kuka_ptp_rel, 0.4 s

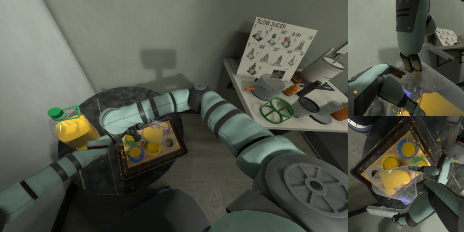R joints 87 32 -81 97 105 -139 52, 508 -134 673, 11 -92 -37, 28 38 -88, 44, tips 13 12 105, 19 68 106, 4 70 106. L joints 60 29 -71 76 10 10 83, 530 -92 599, -16 -80 -58, -83 42 -36, 81, tips 12 9 104, 17 -91 103, 3 -93 104. Torso joints 94. Base. Head -29 39. Camera 246 -41 1171, 42 -37 -83, -45 -88 17

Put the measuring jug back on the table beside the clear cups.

R: PTP_REL {A1 -0.13, A2 0.09, A3 0.30, A4 -0.07, A5 -0.13, A6 0.20, A7 -0.41}
R: GRIP(29.5)
L: GRIP(80.4)
L: SET_middle({middle_x 0.0, middle_y -1.1, middle_z -0.1})
